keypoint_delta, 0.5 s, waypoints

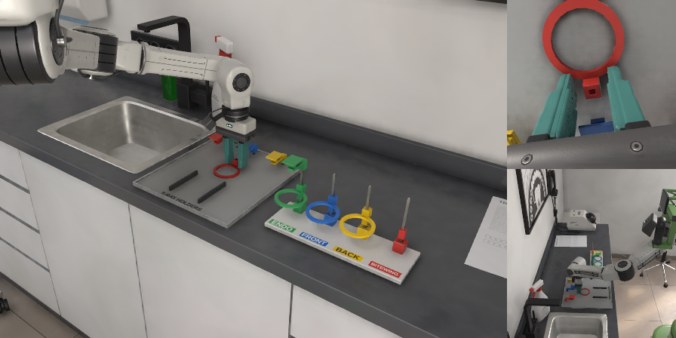R -40 623 1138, 0 100 -1, -81 0 59, 33. Base. Camera 647, 0 50 87, 100 -1 0

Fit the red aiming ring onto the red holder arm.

R500500500474500519527500480 B500500500
